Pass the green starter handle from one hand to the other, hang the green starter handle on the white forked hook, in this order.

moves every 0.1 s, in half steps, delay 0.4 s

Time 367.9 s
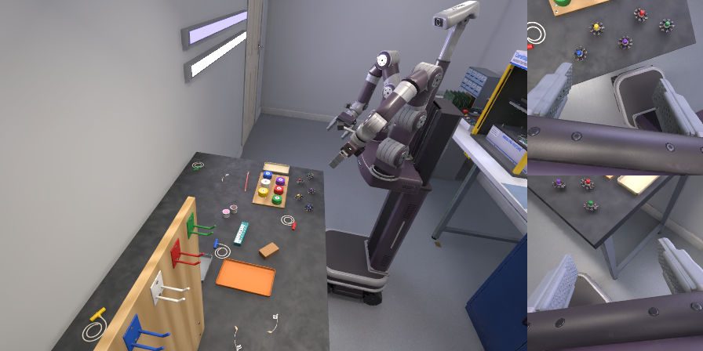C534 R609663619439563452433490573094e657562629 L588645513468590530559494580094e654555526

hold
B501503501
B502512503
B504525505
B507538508
B509549511
B510557513
B510562514
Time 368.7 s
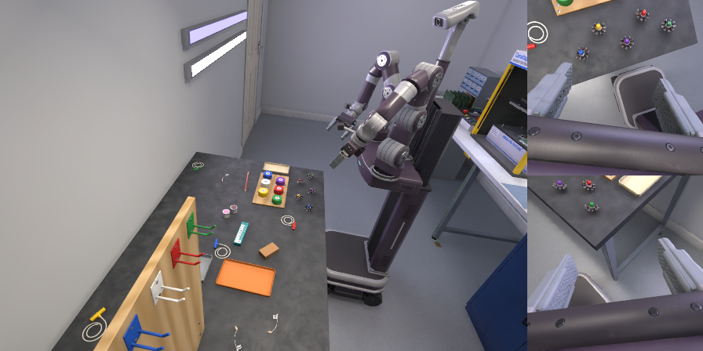C534 R608663617439562451432491573094e656562627 L588645510467590529559495581094e653555525

B511565514
B511565514
B511563514
B510558513
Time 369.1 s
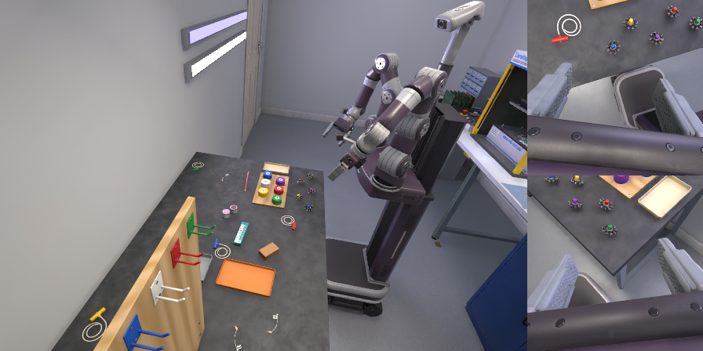C534 R599663593441563450430490571094e648562608 L582645487467590529556494583094e648554506

B509551511
B507540509
B504527507
B502515504
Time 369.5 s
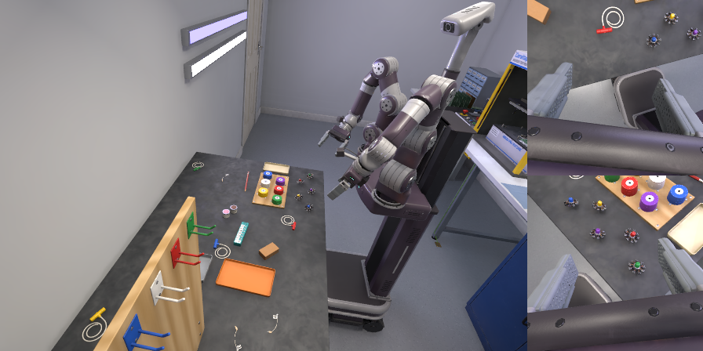C534 R589663565443563447427490568094e637562583 L576646458466590528553494585094e641555480

B504505501
B512502502
B524503504
B537505506
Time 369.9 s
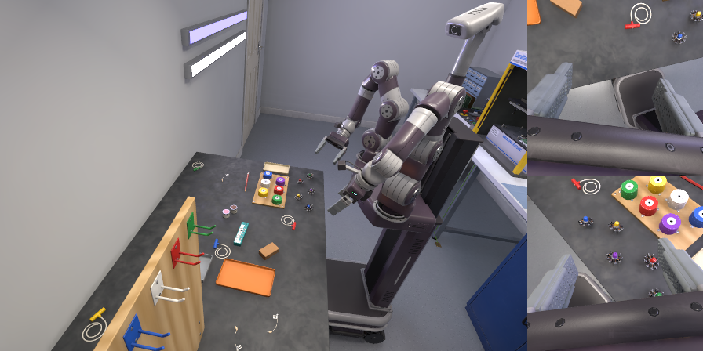C534 R583663548444563446426490566094e630562565 L573646441465590527551494586094e638555463

B548507508
L492502498 B556509510
B562511511
B566511512
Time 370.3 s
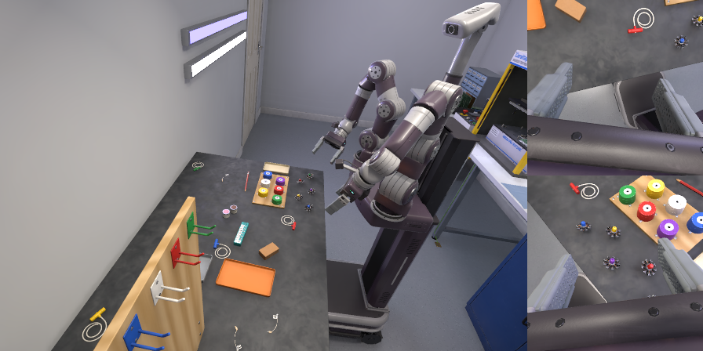C534 R578663548444562445425490565094e625562563 L569645440464590526550495586094e633555461

B567511512
B565511512
B562511511
B555509510
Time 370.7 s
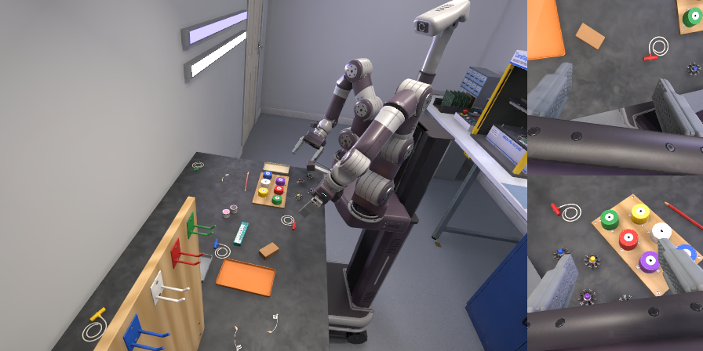C534 R555663544446562444423490564094e601562561 L549645436464590525548495588094e611555459

B547508508
B536506506
B525504504
B512502503
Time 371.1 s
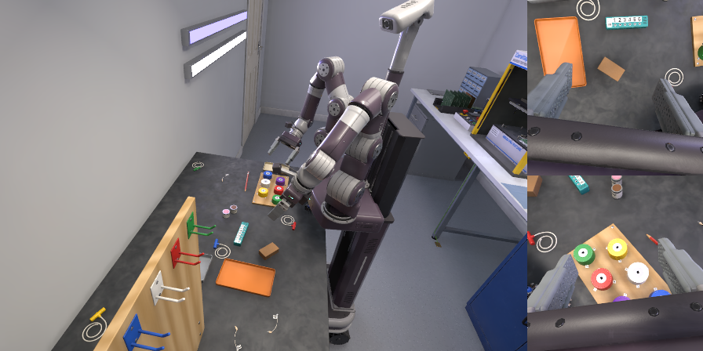C534 R526663538448563442421491561094e572562557 L523645430463590524545494589094e586555455

hold
hold
hold
hold
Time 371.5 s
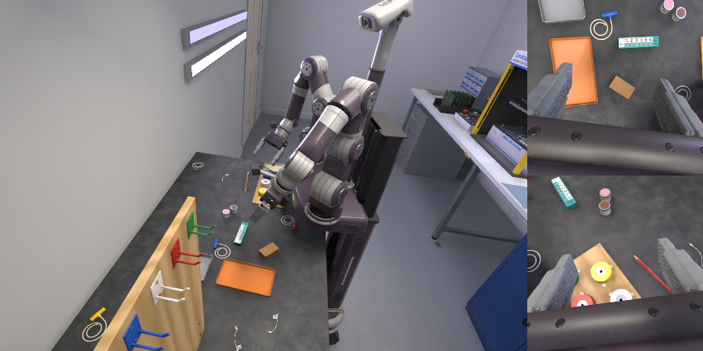C534 R508663534449563441420491559094e555562554 L508646426463590523543494590094e571555453

hold
hold
hold
R486502508501500498500
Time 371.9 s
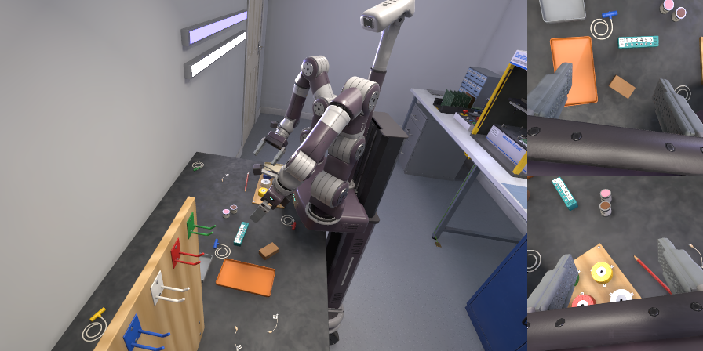C534 R509663534449562441420490559094e554562553 L509645426463590523543495590094e570555452

R469508514
R450512524501502496500
R437516530504502495500
R424518537505502493500
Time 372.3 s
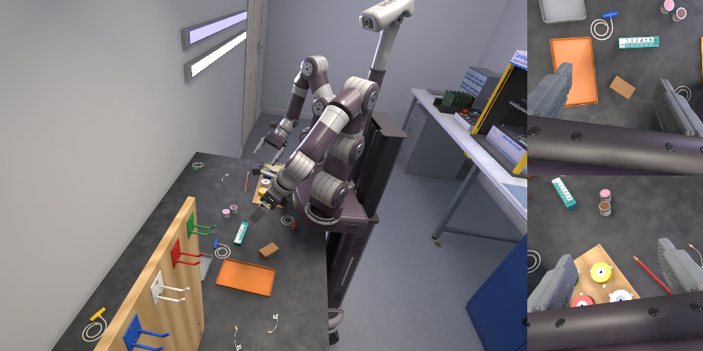C534 R509663534449563441420490559094e554562553 L509645426463590523543494590094e570555452

R413520542505502491500
R408520544507504492500
R406522544507504494500
R406522544507504494500
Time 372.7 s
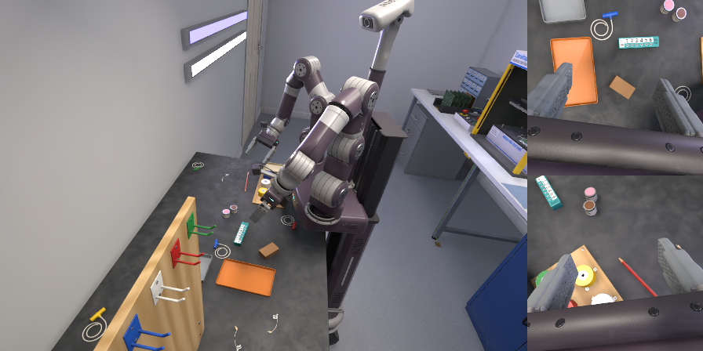C534 R497666539451565442420492559094e547564557 L508645426463590523543494590094e570555452

R406522546507504494500
R406520546507504494500
R408520544507504494466
R408520544507504494500
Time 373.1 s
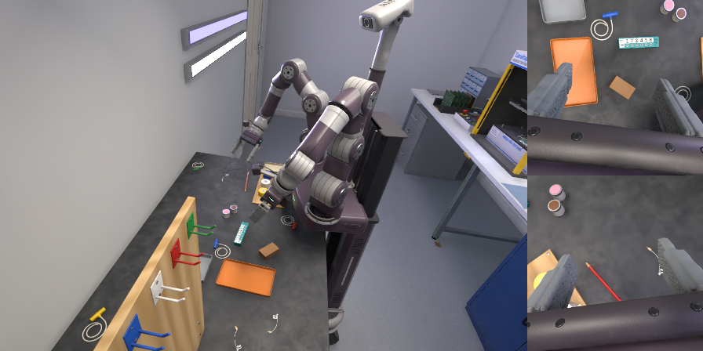C534 R479671548454570445420495560094e534568562 L508645426463590523543494590094e570555452

R406522544507504494500
R406522544507504494500
R406522544507504494500
R410524541506504496500
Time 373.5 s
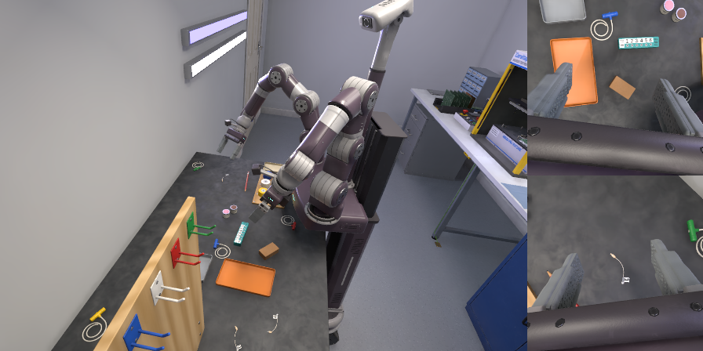C534 R459675557458575449421497561064e521575567 L508645426463590523543494590094e570555452

R416530535506504496500
R429538522506504496500
R447544510505504498500
R466540500503504499500
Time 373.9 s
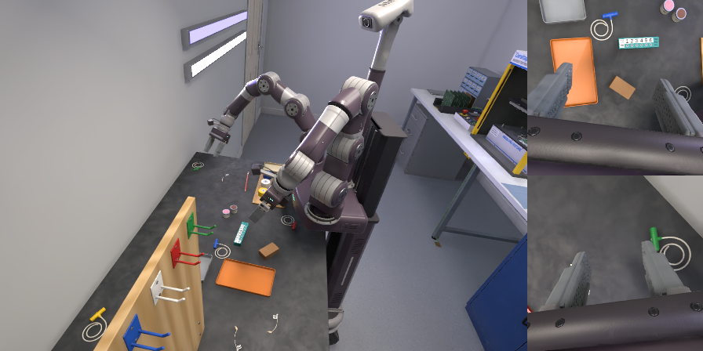C534 R439680565462579453422499562060e509586570 L508645426463590523543494590094e570555452

R481530495
R493516495
R499506497
hold
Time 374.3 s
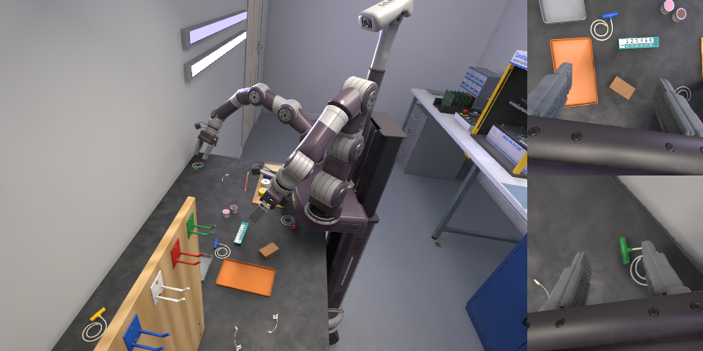C534 R426689569464582455423501564060e500600572 L508645426463590523543494590094e570555452

R503498499
R501500498500500500466
R494508493
R487518489502498501500
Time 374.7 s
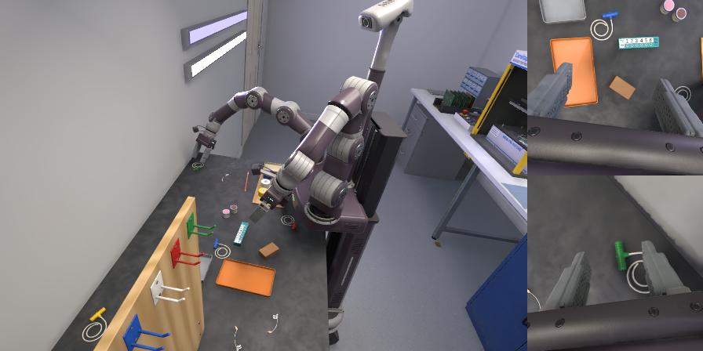C534 R424692568463582456423500564060e498605572 L508645426463590523543494590094e570555452

R483526483
R481528482
R484528485499500502500
R489524489
R495522492
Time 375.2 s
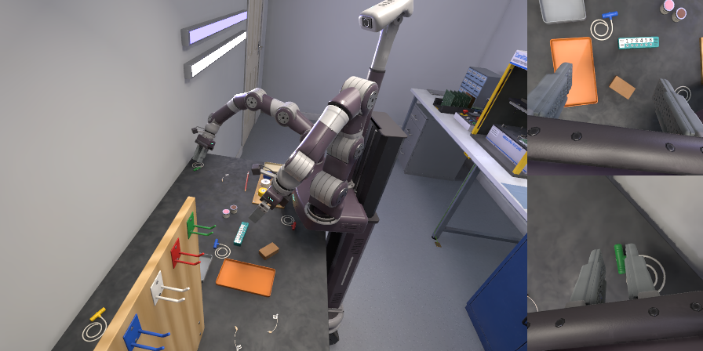C534 R423694567464582456423500564026e496607571 L508645426463590523543494590094e570555452

R498520493
R498516495
R499510497
R501504498
